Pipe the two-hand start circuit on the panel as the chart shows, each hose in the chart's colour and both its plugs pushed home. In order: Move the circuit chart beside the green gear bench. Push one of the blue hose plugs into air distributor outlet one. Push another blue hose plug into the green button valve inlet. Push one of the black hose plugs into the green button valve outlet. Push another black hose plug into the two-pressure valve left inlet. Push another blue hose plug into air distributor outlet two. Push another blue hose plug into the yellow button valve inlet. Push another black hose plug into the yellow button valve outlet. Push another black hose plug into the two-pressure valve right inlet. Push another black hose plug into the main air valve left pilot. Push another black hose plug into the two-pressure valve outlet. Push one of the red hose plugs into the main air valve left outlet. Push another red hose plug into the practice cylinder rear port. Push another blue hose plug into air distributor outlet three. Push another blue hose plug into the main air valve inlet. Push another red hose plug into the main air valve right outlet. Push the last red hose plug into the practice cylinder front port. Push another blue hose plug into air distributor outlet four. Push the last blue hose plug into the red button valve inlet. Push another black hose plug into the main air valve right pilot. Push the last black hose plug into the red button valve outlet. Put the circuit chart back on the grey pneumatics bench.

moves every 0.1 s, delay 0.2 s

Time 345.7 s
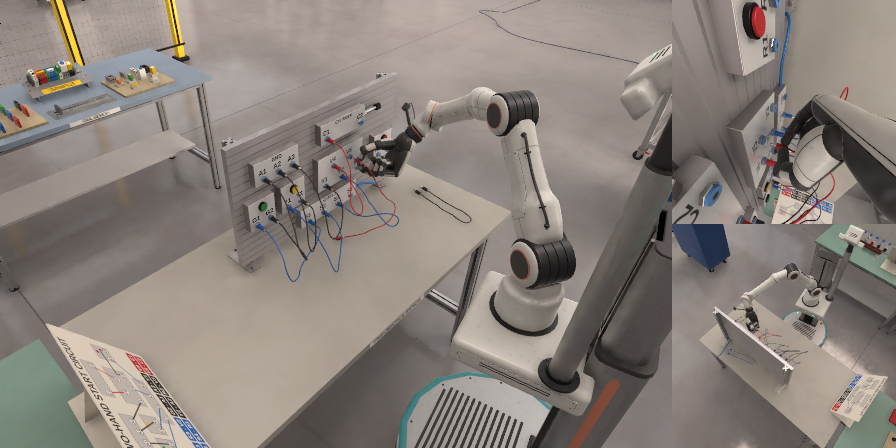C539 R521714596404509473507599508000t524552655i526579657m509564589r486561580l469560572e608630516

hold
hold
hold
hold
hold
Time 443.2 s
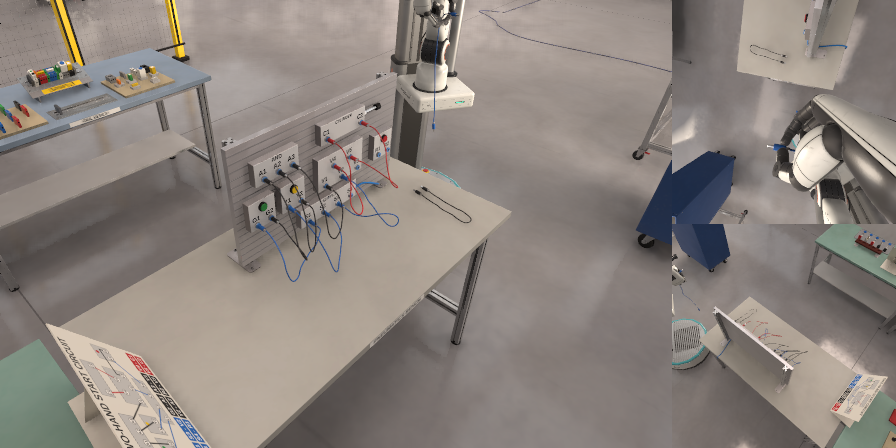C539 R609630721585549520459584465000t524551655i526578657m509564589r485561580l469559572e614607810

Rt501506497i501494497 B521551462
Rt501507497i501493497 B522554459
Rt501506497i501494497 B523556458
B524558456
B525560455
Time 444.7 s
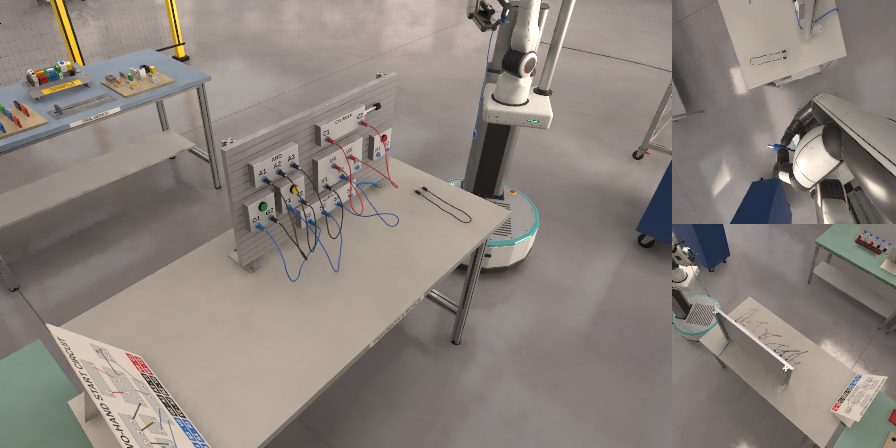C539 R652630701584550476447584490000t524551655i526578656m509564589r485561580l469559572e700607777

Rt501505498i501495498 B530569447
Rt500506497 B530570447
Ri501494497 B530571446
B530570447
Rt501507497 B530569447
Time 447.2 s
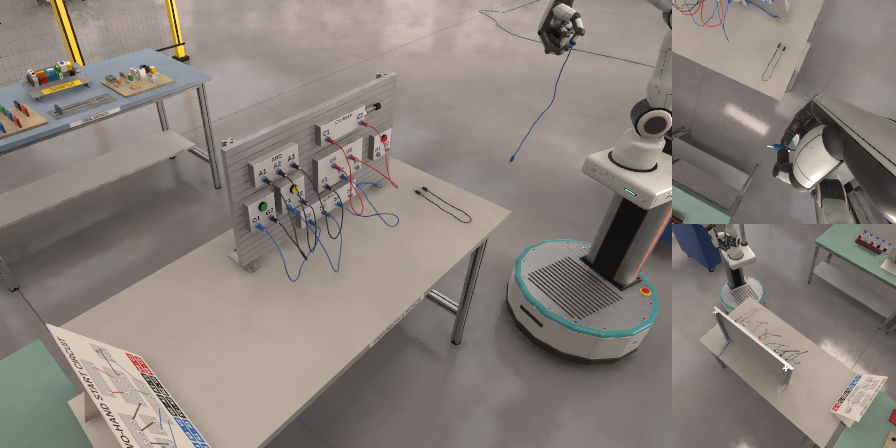C539 R687631633538550422457584533000t524551655i526578657m509564589r485561580l469559572e775607648

B508521485
B507518487
B506514489
B504510492
B502506495
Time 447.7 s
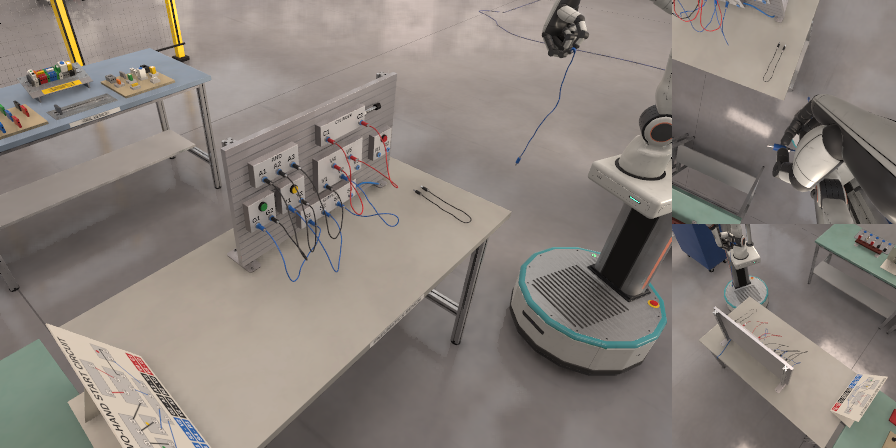C539 R687631627532550419459584535000t524551655i526578657m509564589r485561580l469559572e776607636

hold
hold
hold
hold
hold
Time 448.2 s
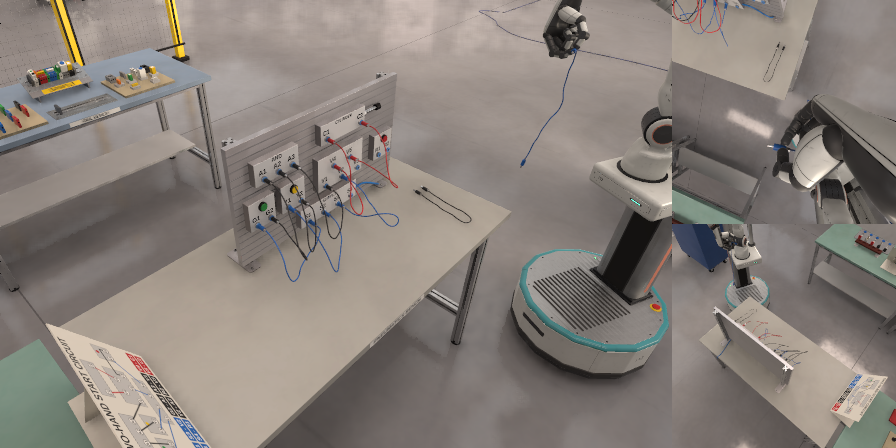C539 R687631626531550419460584536000t524551655i526578657m509564589r485561580l469559572e776607634

B500501499
B502503497
B506508493
B510513488
B514518484
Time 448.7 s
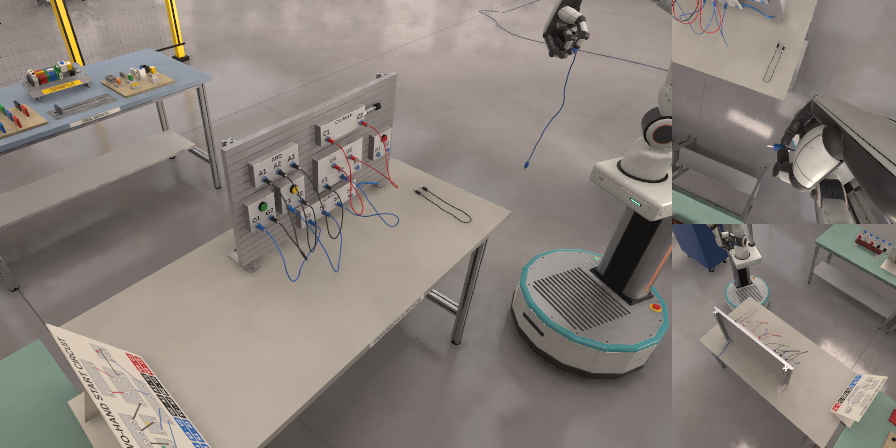C539 R687630626531549419460584536000t524551655i526578657m509564589r485561580l469559572e775607632

B518523479
B522528474
B525532470
B528536467
B531540463
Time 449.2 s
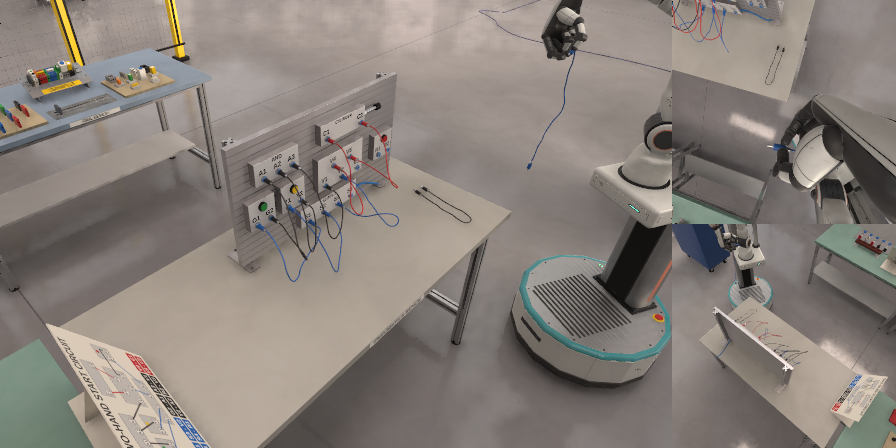C539 R682630620524549417463584539000t524551655i526578657m509564589r485561580l469559572e770607618

B534543459
B537546457
B540550453
Ri501494497 B541551452
Ri501495497 B544554449
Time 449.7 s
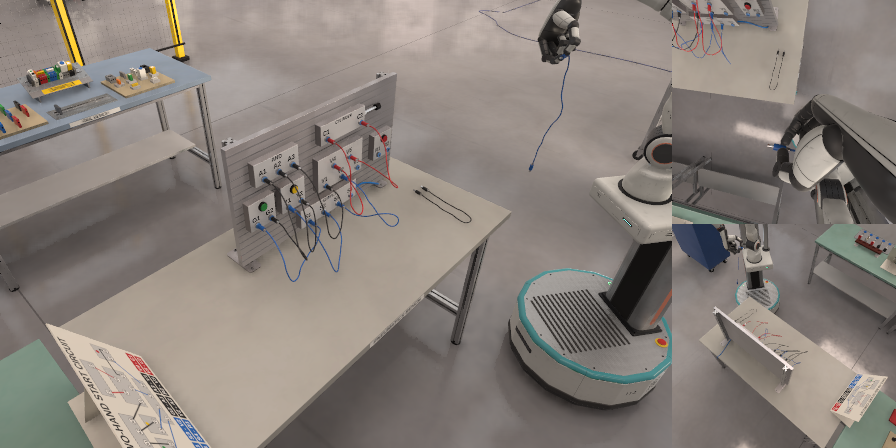C539 R672630610511549414469584544000t524551655i526578657m509564589r485561580l469559572e758607594

Ri501494497 B544554448
Ri501495497 B545555447
B546557446
B547558446
B547558446
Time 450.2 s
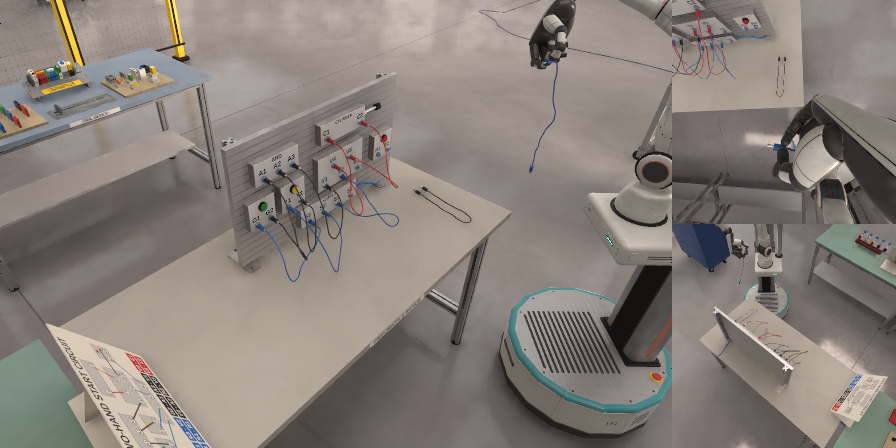C539 R658630601496550413478584549000t524551655i526578657m509564589r485561580l469559572e742607572

Rt500506497i501494497 B545555448
B545554447
Rt500507497i501493497 B543553450
Rt500506497i501494497 B542552451
Rt501507497i502493497 B539549454
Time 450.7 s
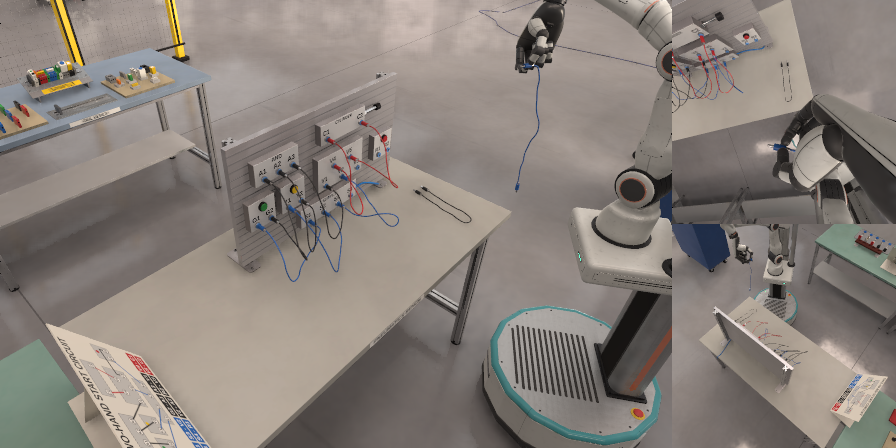C539 R638631592477550416489584553000t524551655i526578657m509564589r485561580l469559572e712607544

Ri502492496 B537546457
Ri501493496 B534542460
Rt500505497i500495497 B531539463
B528536466
Rt501506497i501494497 B524531471
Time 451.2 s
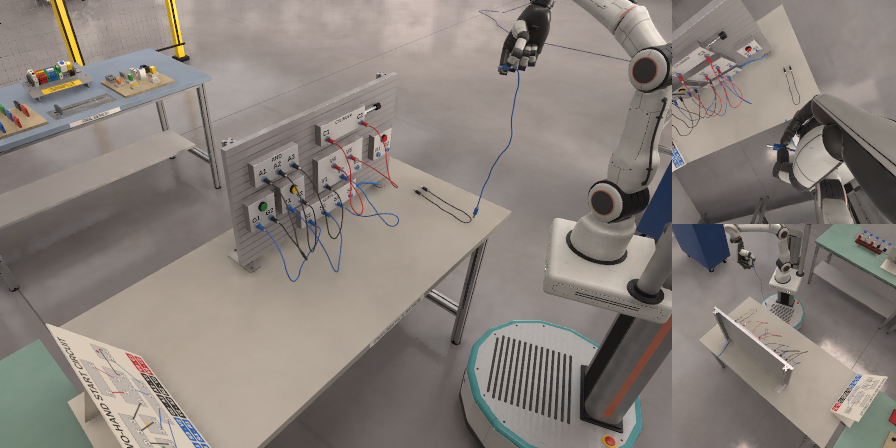C539 R624631589465550421497584554000t524551655i527578657m509564589r485561580l469559572e692607532

Rt501505498i501495498 B520527475
B517522479
Ri501495497 B513517484
Rt501506498i501494497 B509512489
Ri501495497 B505507494
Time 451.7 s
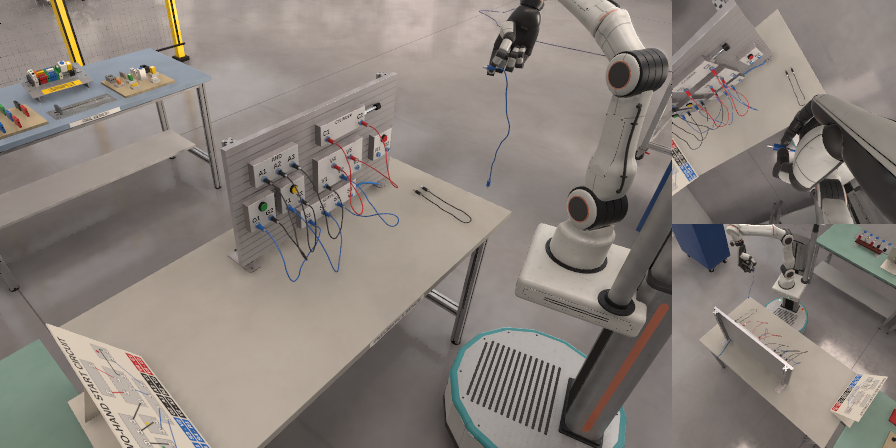C539 R613631588456550425503584554000t524551655i526578657m509564589r485561580l469559572e674607523

hold
hold
hold
hold
hold
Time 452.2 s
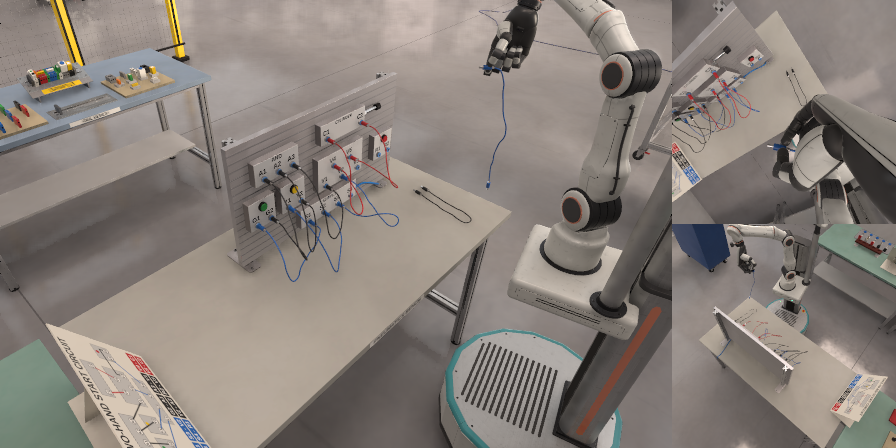C539 R612631588455550426504584554000t524551655i526578657m509564589r485561580l469559572e672607522

hold
hold
hold
hold
hold
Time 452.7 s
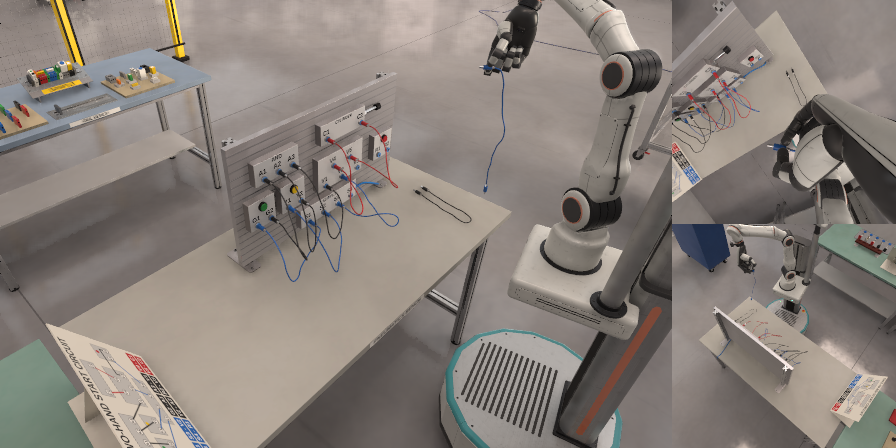C539 R612631588455550426504584554000t524551655i526578657m509564589r485561580l469559572e672607522

hold
hold
hold
hold
hold
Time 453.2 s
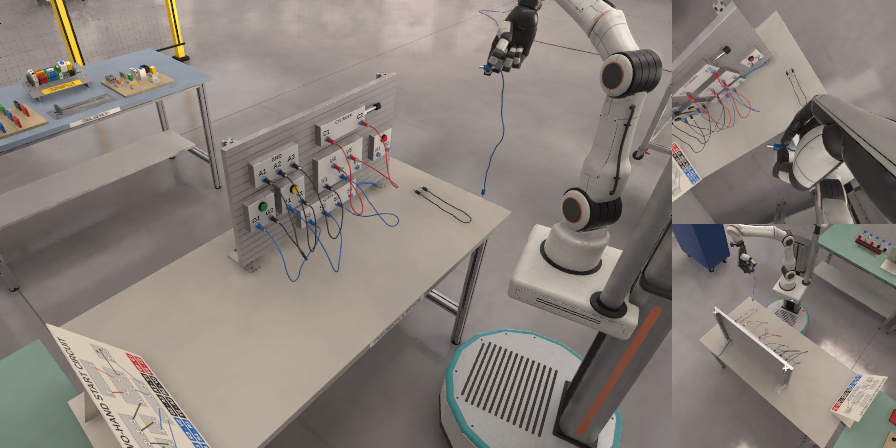C539 R612631588455550426504584554000t524551655i526578657m509564589r485561580l469559572e672607522

hold
hold
hold
hold
hold
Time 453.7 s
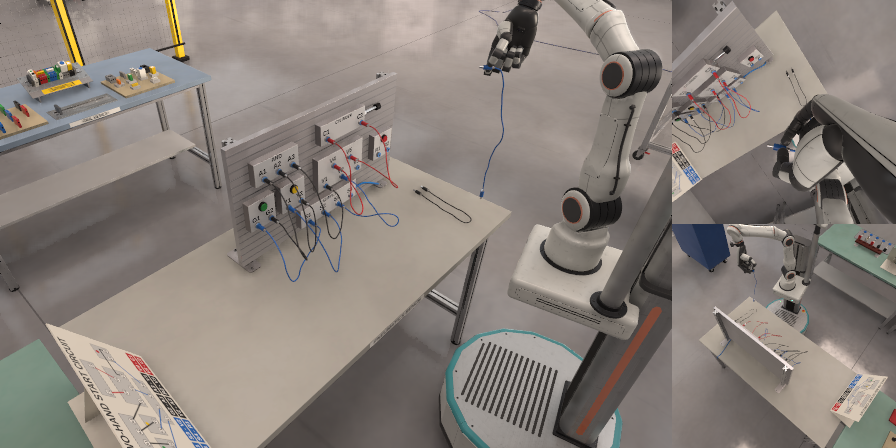C539 R612631588455550426504584554000t524551655i526578657m509564589r485561580l469559572e672607522

hold
hold
hold
hold
hold
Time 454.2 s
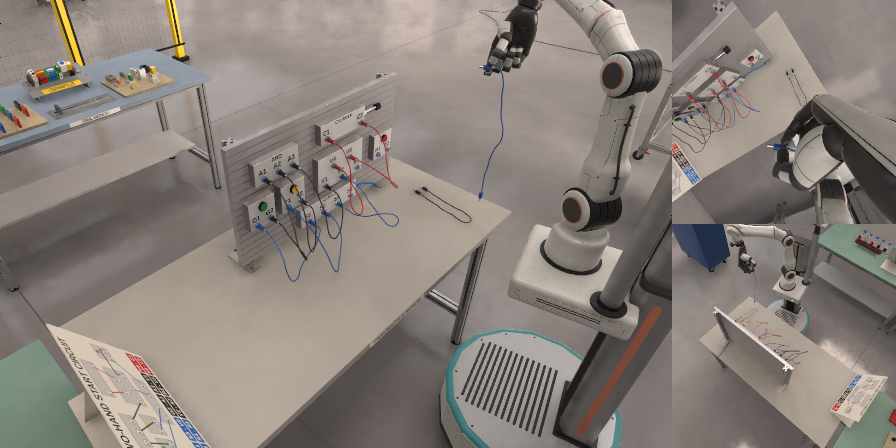C539 R612631588455550426504584554000t524551655i526578657m509564589r485561580l469559572e672607522

hold
hold
hold
hold
hold
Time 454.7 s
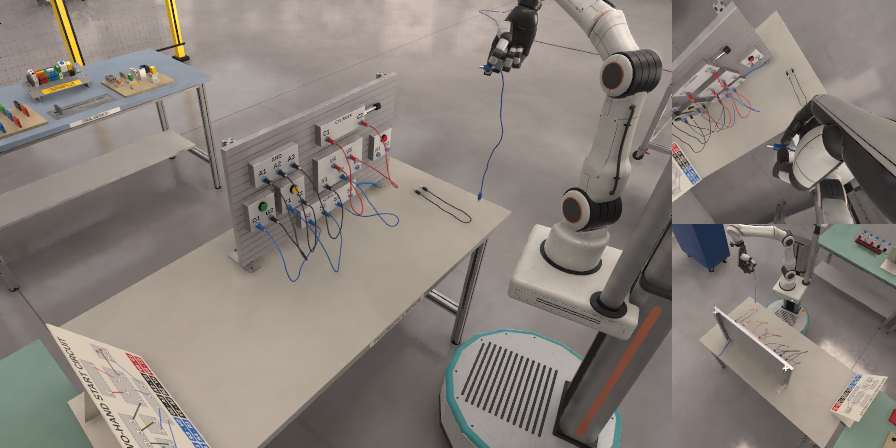C539 R612631588455550426504584554000t524551655i526578657m509564589r485561580l469559572e672607522

hold
hold
hold
hold
hold
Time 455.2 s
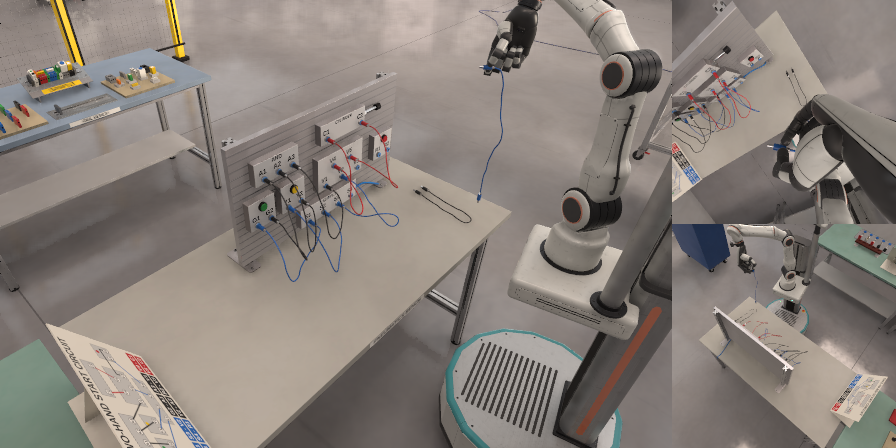C539 R612631588455550426504584554000t524551655i526578657m509564589r485561580l469559572e672607522

hold
hold
hold
hold
hold
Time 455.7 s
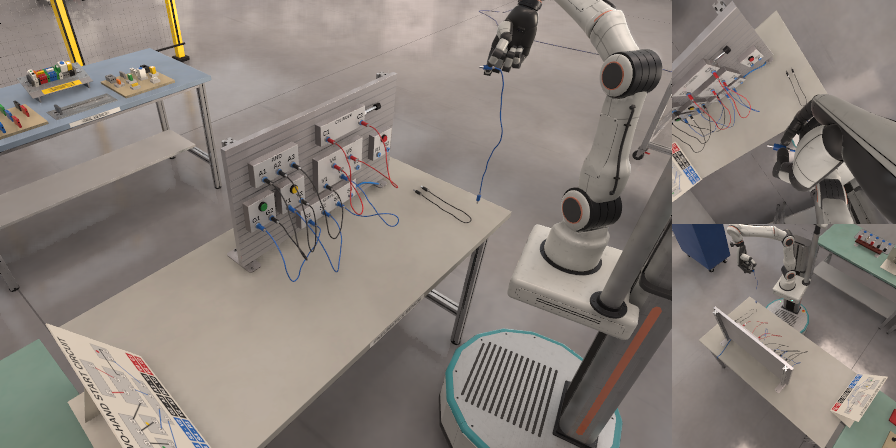C539 R612631588455550426504584554000t524551655i526578657m509564589r485561580l469559572e672607522

hold
hold
hold
hold
hold
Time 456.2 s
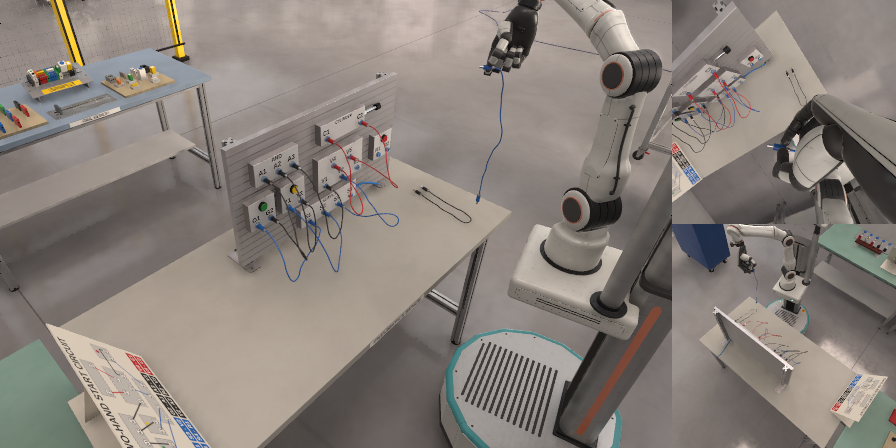C539 R612631588455550426504584554000t524551655i526578657m509564589r485561580l469559572e672607522

hold
hold
R491497495502501503500
R481496490503502505500
R472508486500503506500i501494497
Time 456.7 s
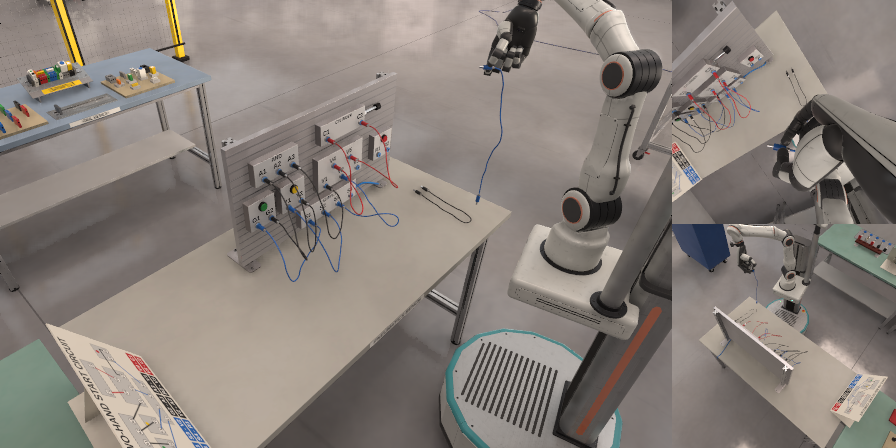C539 R612631588455550426504584554000t524551655i526578657m509564589r485561580l469559572e673607521

R467523485496506506500t500507497i501493496
R465533487492509506500i502492496
R466537490491511506500t501509496i502491495
R467540494490513505500t501510495i502490494
R470541497490514503500t501511495i501489494
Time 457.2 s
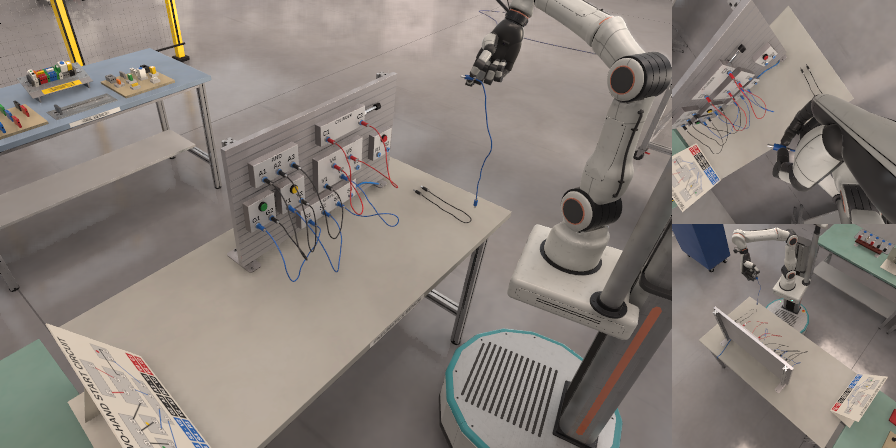C539 R594640581443539428499588548000t524551655i526578657m509564589r485561580l469559572e675607515

R472544501490514501500i502489494
R474544505491514499500
R476545509493514497500
R478544512494512496500
R480545514495511496500
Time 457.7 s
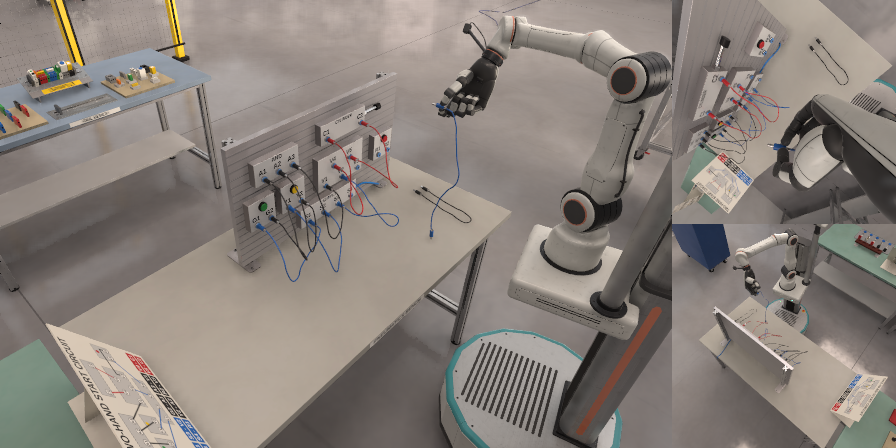C539 R577662582427524436505595531000t524551655i527578657m509564589r485561580l469559572e673607518

R481546516497509495500
R483546515498508495500
R484546515499507495500
R485547514500506496500
R485547512500505496500
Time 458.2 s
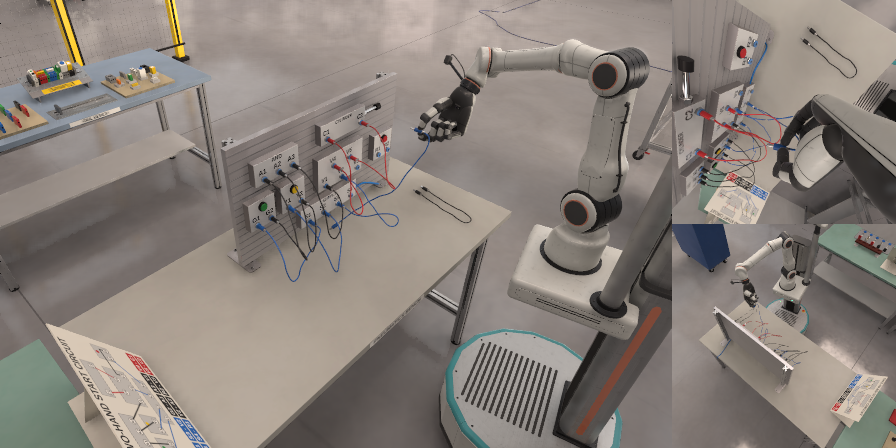C539 R566687590420525446516596522000t524552655i527578657m509564589r485561580l469559572e665609530

R485549509500505496500
R484549506500505497500
R484550500500505498500
R485549496501505499500
R485548492501506499500
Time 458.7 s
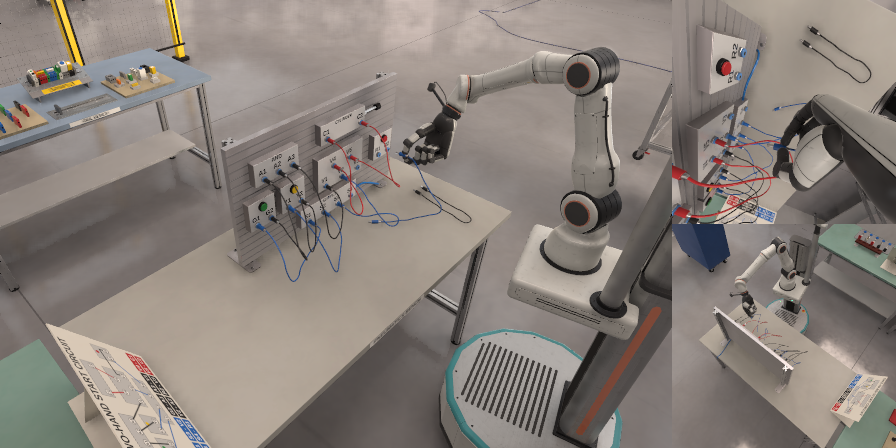C539 R556713596418529451522596519000t524552655i527578657m509564589r485561580l469559572e655614542

R484548489500508499500
R483548486500509499500
R482546486501510499500
R480545485502510498500
R477542488503511498500
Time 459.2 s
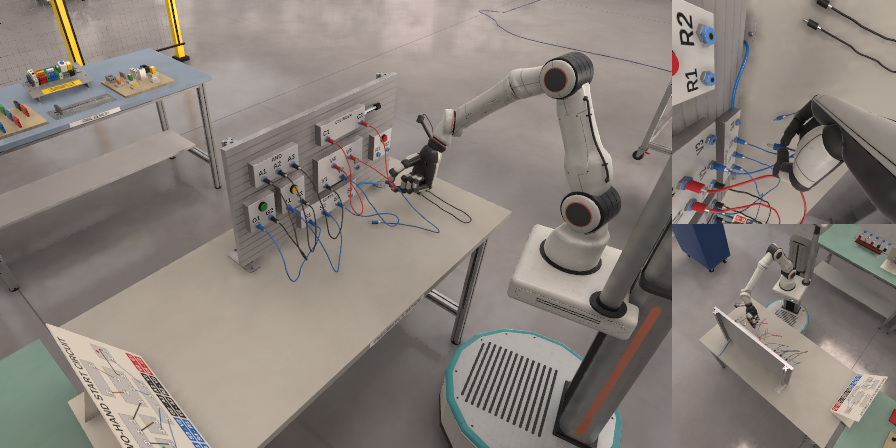C539 R547736592414529459524596517000t524552655i527578657m509564589r485561580l469559572e647619547

R474532498504510499500
R472520508505509499500
R476509514
R481503515
R486499515501501500500
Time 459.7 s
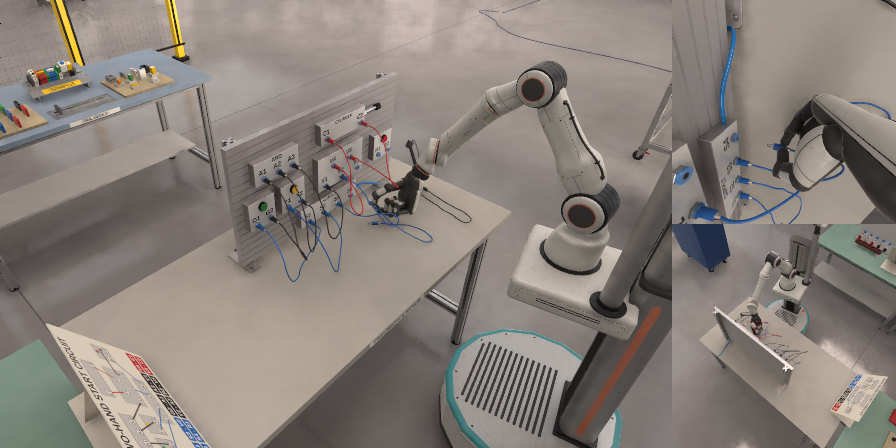C539 R532756592408532476528594518000t524552655i527578657m509564589r485561580l469559572e633627551

R488499512
R493499506
R498499502t501508497i501492496
Rt501505498i501495497
hold
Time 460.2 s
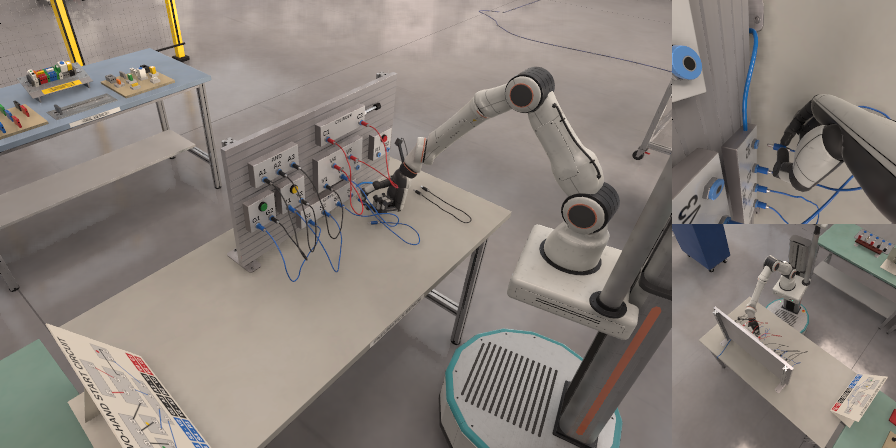C539 R525756598408532477528594518000t524551655i527578657m509564589r485561580l469559572e630630553

Ri501495497
hold
hold
hold
hold
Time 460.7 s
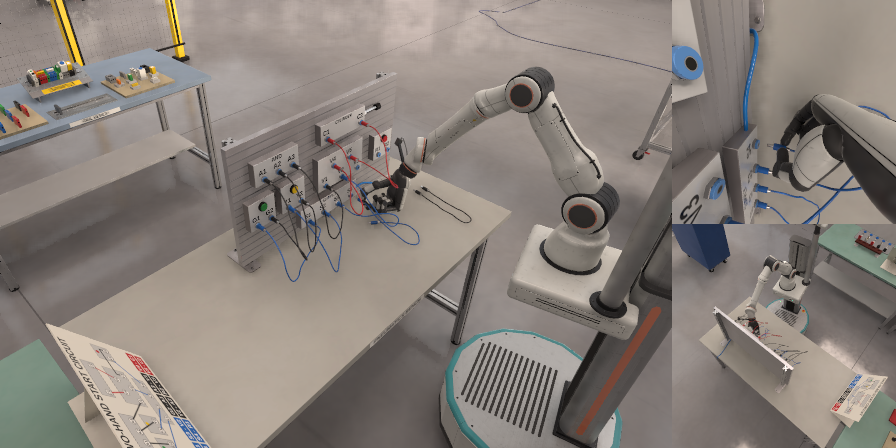C539 R525756598408532477529594518000t525551655i527578657m509564589r485561580l469559572e630630553

R501499500
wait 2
R498499502
R495498504
R494498504
R495498503
R497498502500501500500
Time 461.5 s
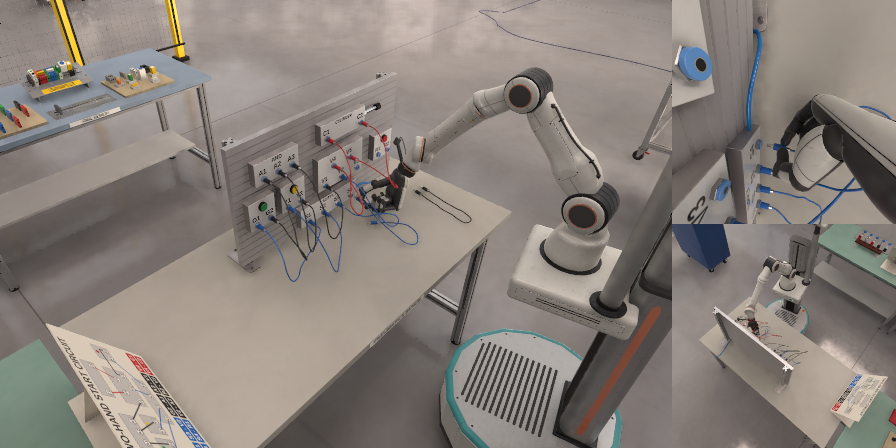C539 R524756599408532477529594518000t525551655i527578657m509564589r485561580l469559572e629631553

hold
hold
hold
hold
R499499500
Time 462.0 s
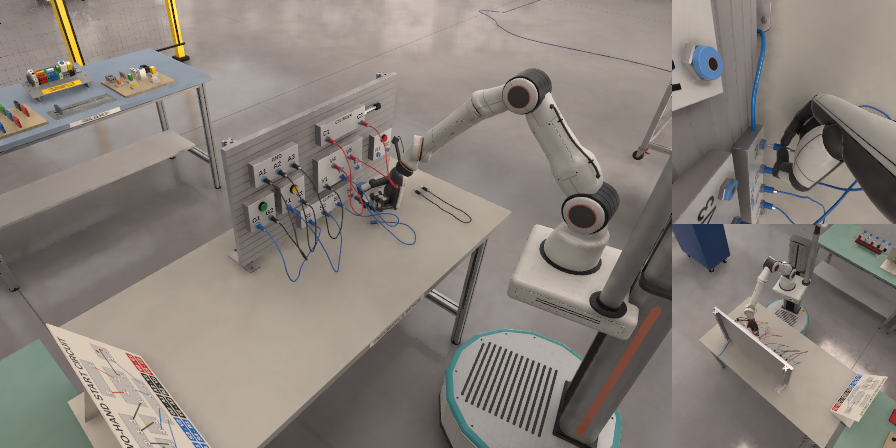C539 R522756600408532478529594518000t525551655i527578657m509564589r485561580l469559572e629632554

R498499500
R498499501
R499499501
R499499502
R498500502
hold
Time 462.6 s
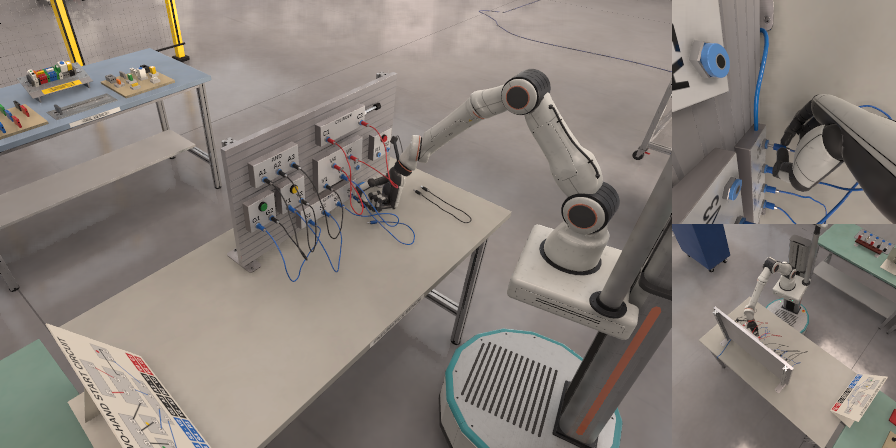C539 R521756600408532478529594518000t525551655i526578657m509564589r485561580l469559572e628632554

hold
Rt501506497i501494497
Rt501507496i501493496
Rt501508496i501492496
Rt501509496i501491495
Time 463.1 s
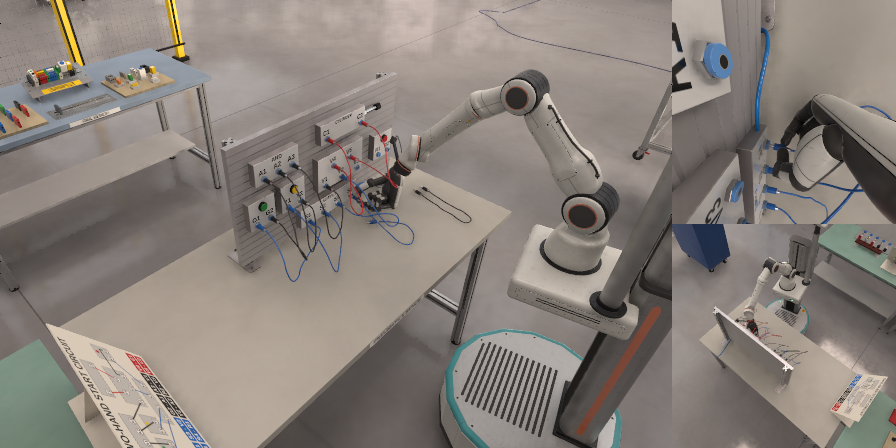C539 R521756601408532478529594518000t524551655i526578657m509564589r485561580l469559572e628633554

Rt501510496i502490495
Rt501511495i502489494
Rt502513494i503487493m500500501
Rt503519491i504482490
R500499501t503519490i504482489
Rt503520490i504481489
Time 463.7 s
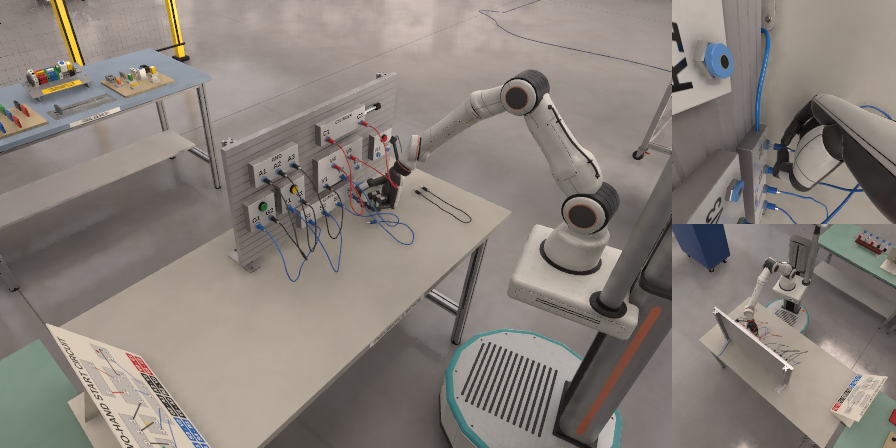C539 R521756601408532478529594518000t525552655i527578657m509564589r485561580l469559572e628633554

R500499502i504481488
R499499502
hold
R500499501
R500498502
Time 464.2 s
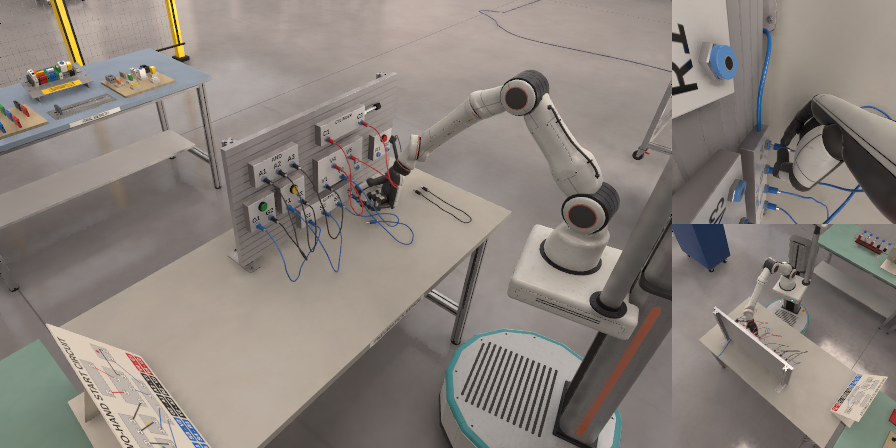C539 R520756601408532478529594518000t525552655i527578657m509564589r485561580l469559572e628633554

R498498504
R496499506
R494499507
R493498507
hold
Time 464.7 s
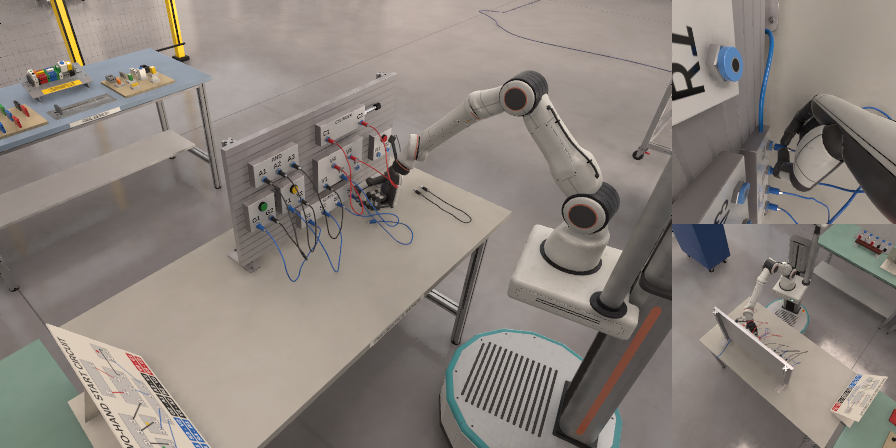C539 R519756602408532478529594518000t523552655i527578657m509564589r485561580l469559572e627634555

hold
R497499503
R498499502
R500499500
R501499499
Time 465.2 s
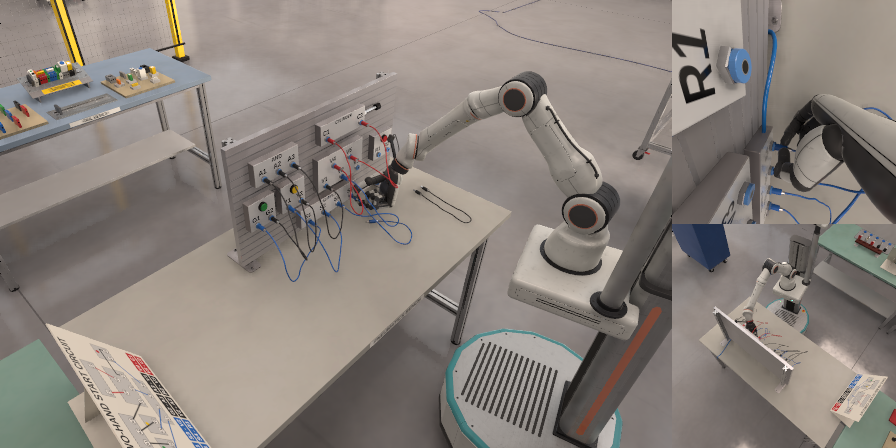C539 R519756603408532478529594518000t522552655i527578657m509564589r485561580l469559572e627634555

R501499499
R501499499
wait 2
Rt505518492i503482489m500500499
Rt505517492i503483489
R501499499t504514493i502486491r500501499l500500499
Rt505516492i503484490
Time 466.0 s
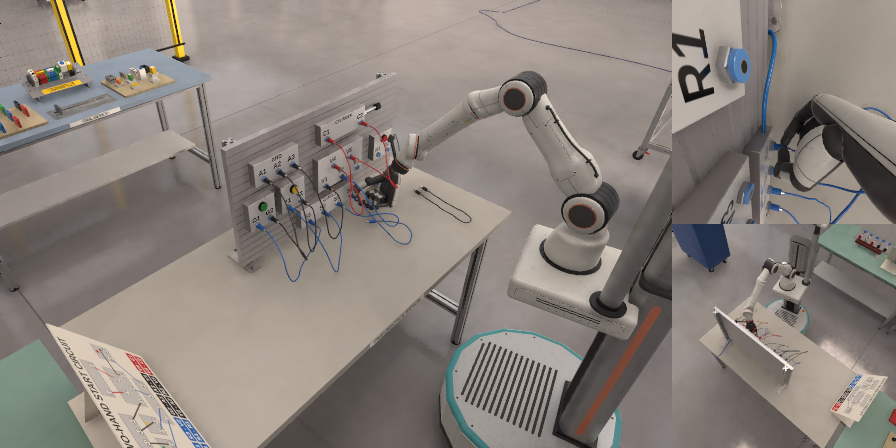C539 R519756603408532478529594518000t523552655i527578657m509564589r485561580l469559572e627634555

Rt505518491i504483489r500500499
Rt505520490i504481488l501500500
hold
Rt504516492i503484490
Rt501506498i501494497l500500501
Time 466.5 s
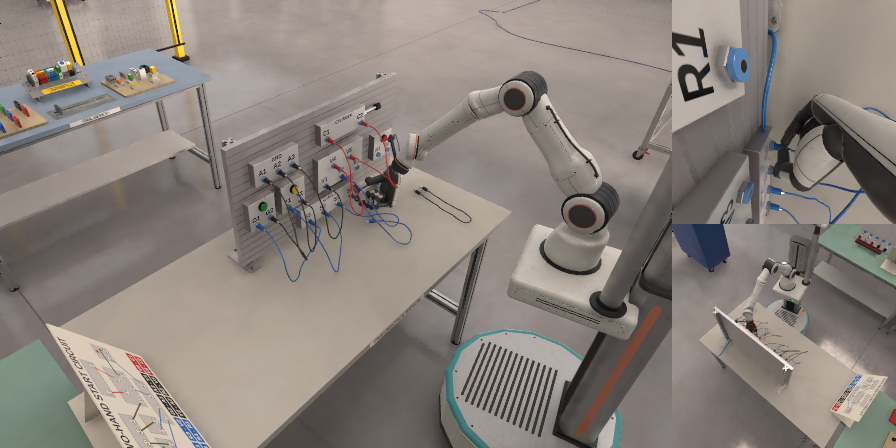C539 R519756603408532478529594518000t524552655i526578657m510564589r485561579l468559571e627634555

Rt499499500i497500500l499500500
Rt499499500i493502500
Rt500497500i497502500
Rt500497500i499503500l501500500
Rt500494500i498506499m500499502r500499502l501499501
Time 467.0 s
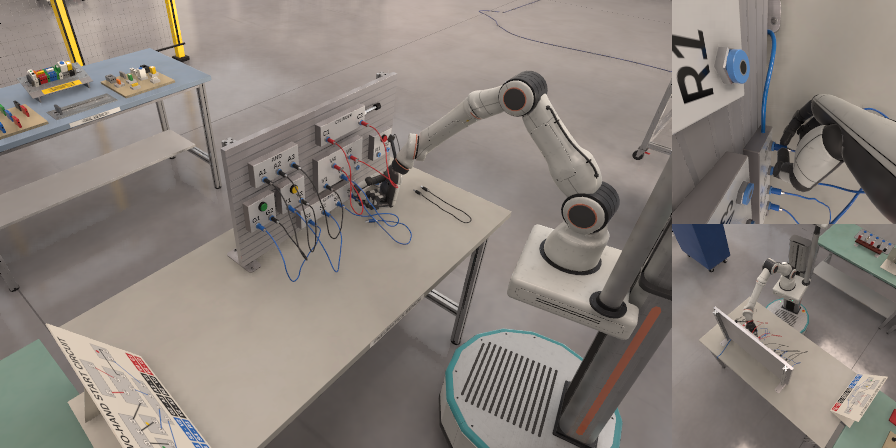C539 R519756603408532478529594518000t523551655i527579658m510564589r485561579l467559572e627634555

R501499499t500493500i498511499m500499508r500498506l502497506
Rt501496500i499508499m500497510r501495507l501498505
Ri500504500m499498511r500498508l502498508
Rm499500508r500500506l501499504
Ri500499500m499501506r500500506l501500502
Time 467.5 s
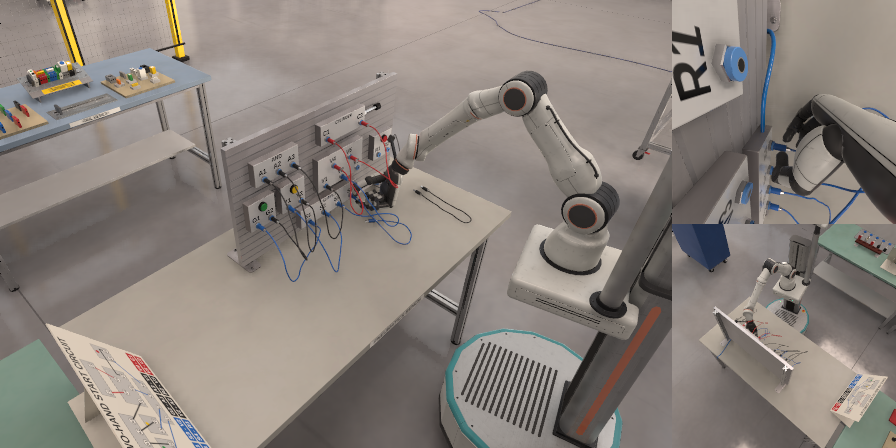C539 R519756603408532478529594518011t524544655i525589657m510562596r486558584l468557576e627634555

Rr500500503l501500502
Rm500500502r500500503l501500502
Rr500500502
Rl500500503
R501499500
hold
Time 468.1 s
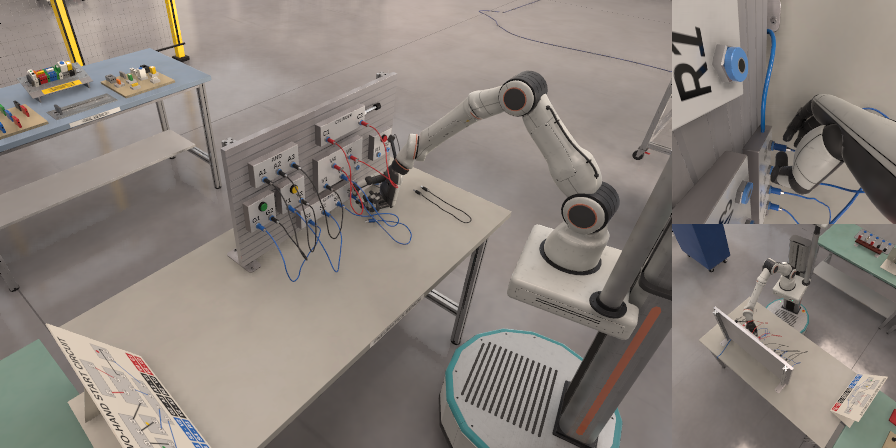C539 R519756603408532478529594518010t524544655i525590657m509561605r486557593l470556583e627634555

R502499500
R508496503
R516493506
R525492502
R530493496501499501500
R530486498508493502500
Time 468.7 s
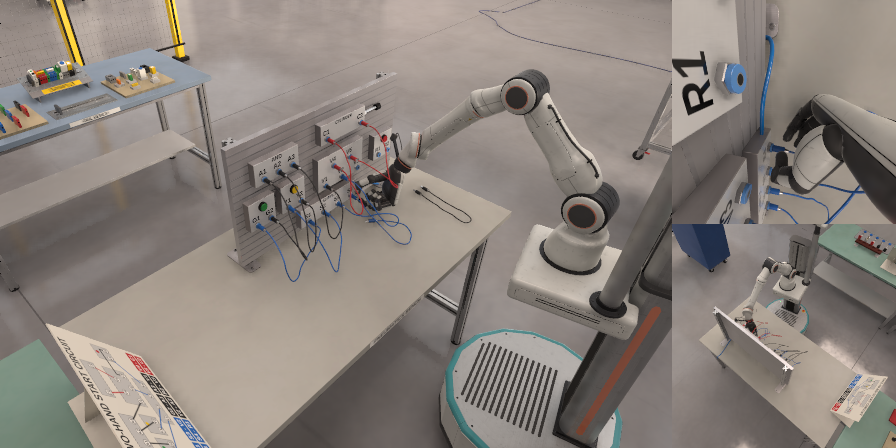C539 R524754604408532478529594518010t524544655i525590657m509561605r486557593l469556584e631631555

R529478504516487503500
R525477507520484504500
R520483505520482504500
R513492502518482504500
R507499501517483504500
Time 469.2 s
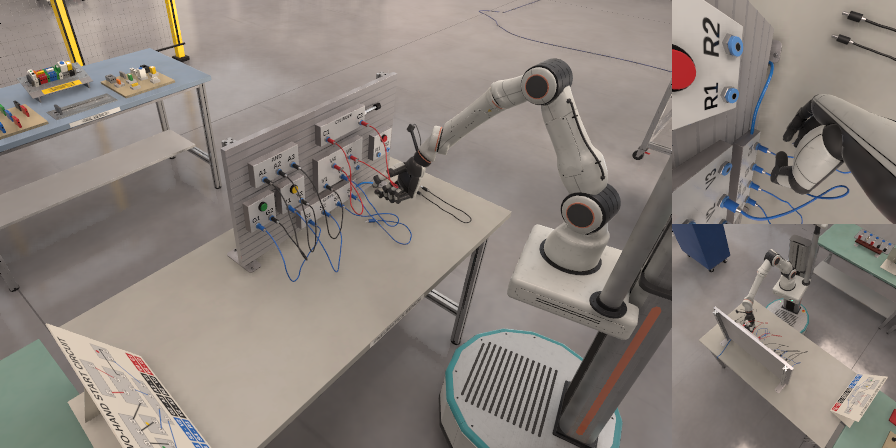C539 R539746605411534469518588544010t524544655i525590657m509561605r486557593l469556584e641623551

R504505499516484504500
R501508498516484504500
R501509498516484503500
R502508498517485502500
R503505498519485502500
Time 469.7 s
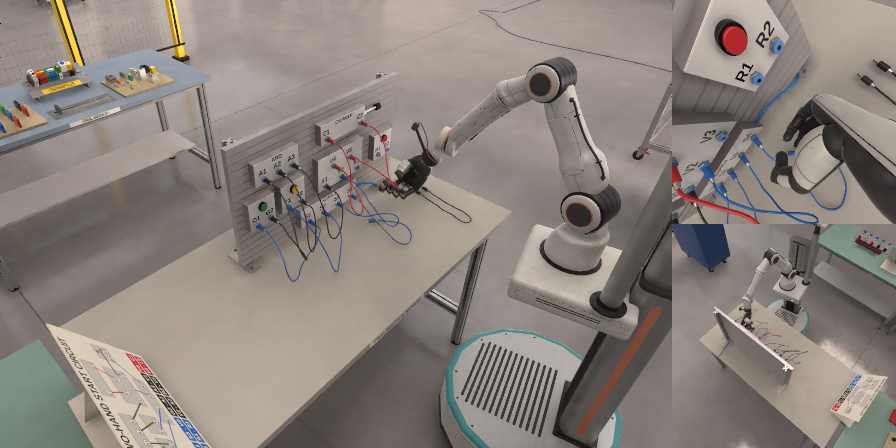C539 R542747604421540454496572569010t524544655i525590657m509561605r486557593l469556584e642624553

R504503497520485501500
R504500497521485501500
R503498496522485501500
R502499495522485500500
R501502495521485499500
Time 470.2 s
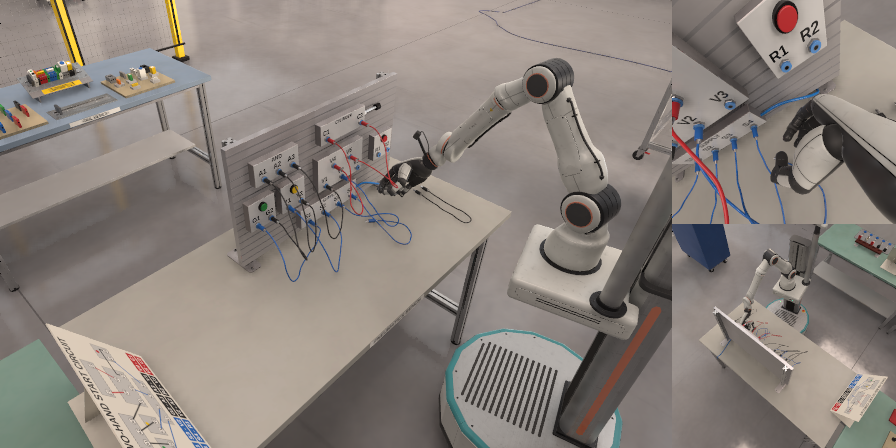C539 R544751603436558450468539586010t524544655i525590657m509561605r486557593l469556584e641624554

R500508494519486499500
R500513494518487498500
R501517494515489498500
R502518494512491497500
R503518494509493497500
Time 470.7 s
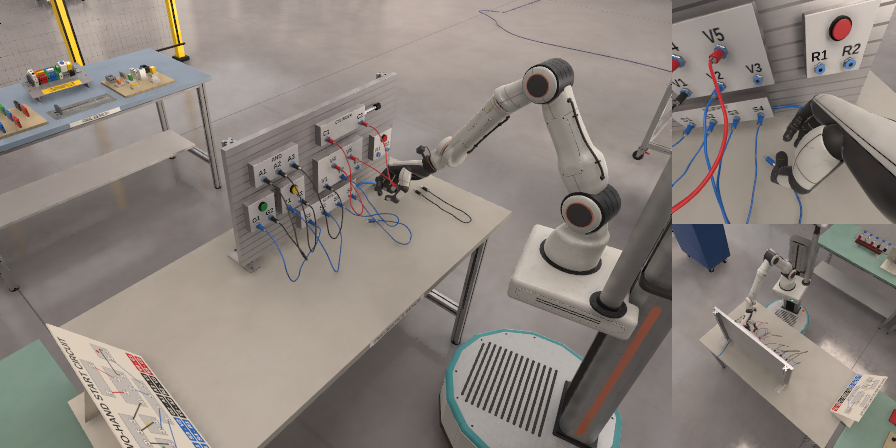C539 R545756601450577460446509584010t524544655i525590657m509561605r486557593l469556584e639625554

R503515495508495498500
R503509497505497499500
hold
hold
hold
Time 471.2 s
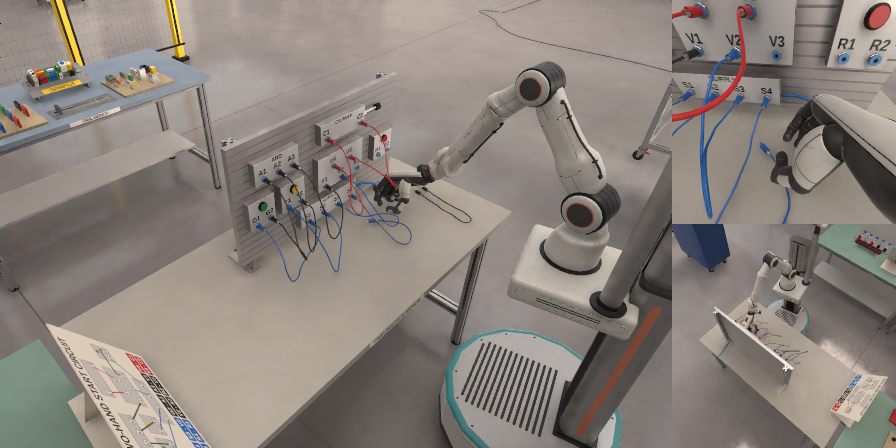C539 R546764599457584466437500578010t524544655i525590657m509561605r486557593l469556584e637627555

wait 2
R492506494500501500500t500499500i500501500
R483512488500502500500
R479515485500503499500
R481515486500503500500
R488513491
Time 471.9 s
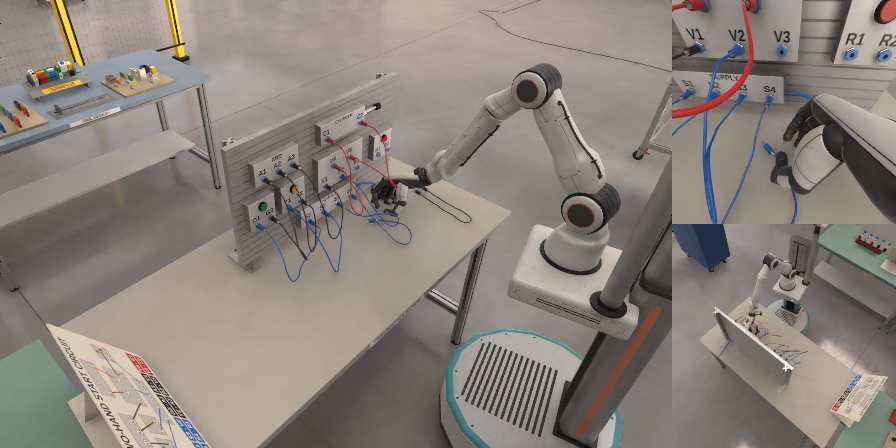C539 R541768596457584467439500579012t524543655i525591657m509562605r486557593l469556584e632630554

R497511497501501500500
R501508500
R501506500
R501504500
R501503500
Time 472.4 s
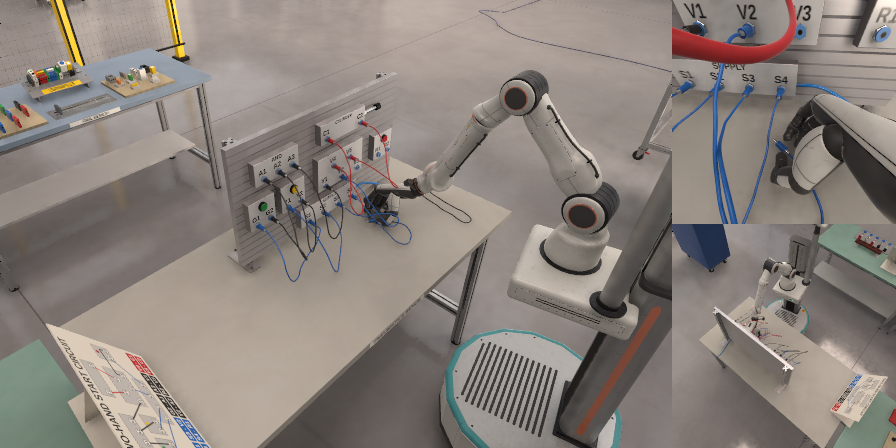C539 R537775593456584468441500581012t524543655i525591657m509562605r486557593l469556584e627634555

hold
hold
R501501499t499505500i500495500
hold
Ri500495500
Rt500503500i501495500
